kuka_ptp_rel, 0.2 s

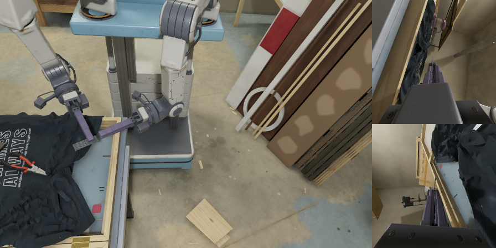R joints 22 62 132 131 79 79, 728 -174 91, 81 47 -34, -30 -17 -94, 0. L joints -20 76 109 140 94 -73, 716 -138 93, 50 -86 0, 30 17 94, 7. Torso joints 809. Camera 1173 7 702, -63 13 -77, 9 99 10

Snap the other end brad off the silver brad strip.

R: GRIP(0.0)
L: PTP_REL {A1 -0.43, A2 0.22, A3 -0.78, A4 0.45, A5 -0.39, A6 0.39}
L: GRIP(8.4)
